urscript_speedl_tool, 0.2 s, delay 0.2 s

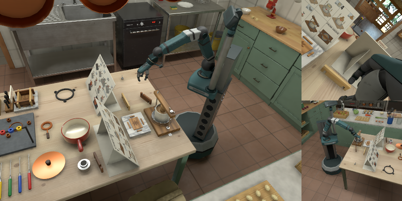R 19 980 1286, 0 100 0, -92 0 -40, 19, tips 15 23 125, 15 70 125, 6 44 74. Base. Camera 1201, 6 68 73, 100 -8 0

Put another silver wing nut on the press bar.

speedl(in_tool([-0.216, 0.064, 0.063, -0.01, -0.02, 0.34]), a=5)
rq_move(204)
set_thumb([0.000, 0.000, 0.000])
set_index([0.000, 0.000, 0.000])
set_middle([0.000, 0.000, 0.000])
set_base([0.000, 0.000, 0.00])
